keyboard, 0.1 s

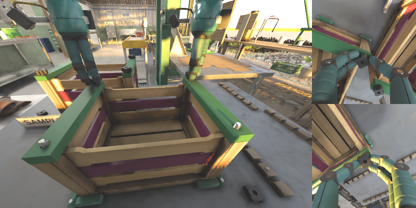R 107 103 292, 0 100 0, 40 0 92, 20, tips 0 -18 145, 12 21 147, -12 17 146. L -171 104 268, 0 100 0, -45 0 89, 23, tips 0 19 145, 12 -19 147, -12 -22 146. Base. Head 10 36. Camera 296, 0 59 81, 100 0 0

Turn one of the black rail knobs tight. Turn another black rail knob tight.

R> a1 s1 e12 x10 thumb 0 -5 2 index 0 3 1 middle 0 4 1 L> w1 e12 x13 thumb 0 -6 -3 index 0 5 -2 middle 0 5 -2
